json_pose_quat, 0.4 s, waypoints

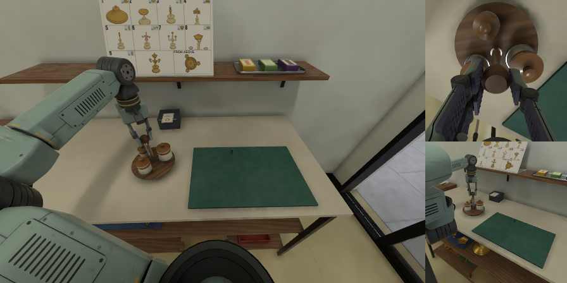R 658 294 171, 0 1 -100, 64 -77 0, 32. Base. Camera 239 5 554, 73 4 -68, 6 -100 0
{"arm": {"position": [0.658, 0.294, 0.171], "rotation": [0.003, -0.940, -0.341, -0.002], "gripper": 0.032}, "base": [0.000, 0.000, 0.000]}

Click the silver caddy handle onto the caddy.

{"arm": {"position": [0.659, 0.293, 0.162], "rotation": [0.002, -0.940, -0.340, 0.000], "gripper": 0.000}}
